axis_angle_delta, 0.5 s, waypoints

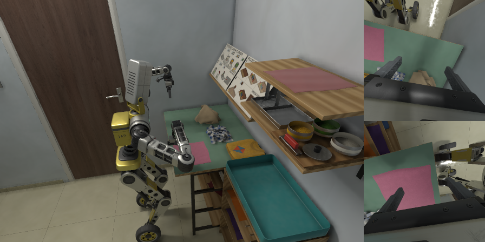R 281 -113 903, 2 2 -100, -100 0 -2, 110. L 290 386 1104, 0 0 -100, 0 100 0, 110. Base. Camera 158 -1208 1826, 12 84 -53, 98 -17 -5

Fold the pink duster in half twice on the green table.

right position: -0.4 -0.4 0.0; rotation: -0.80 0.57 -0.16 1.4
left position: 0.3 -0.4 -5.9; rotation: -0.74 0.19 -0.65 8.5
base: 0.0 0.0 0.0
